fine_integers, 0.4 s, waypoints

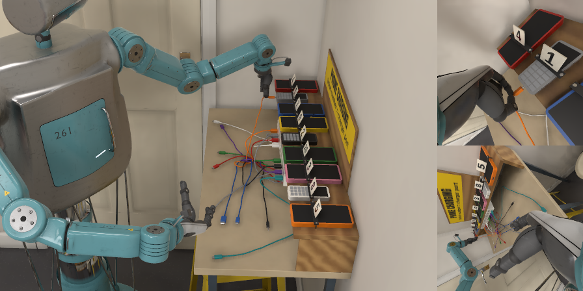R 432 124 201, -59 78 21, 35 48 -80, 96, tips 15 -12 123, 21 106 124, 4 106 125. L 168 760 135, 23 -24 -94, 59 -74 33, 0, tips 16 -38 107, 20 -52 109, 7 -45 63. Base. Camera 1167 -619 1072, -55 62 -56, 74 67 0
43221,12429,20096,-11010,-8052,344,9600,1507,-1202,12308,2118,10565,12424,407,10634,12532,16840,76008,13514,26670,9508,1976,0,1645,-3786,10679,1985,-5167,10870,679,-4495,6290,0,0,0

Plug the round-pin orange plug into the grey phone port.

43202,12503,20070,-11010,-8050,346,9600,1500,-1198,12308,2123,10560,12426,403,10630,12534,17867,76661,13714,26779,9524,2053,0,1889,-4922,10032,2099,-4105,10107,675,-4519,6372,15,-3,-4
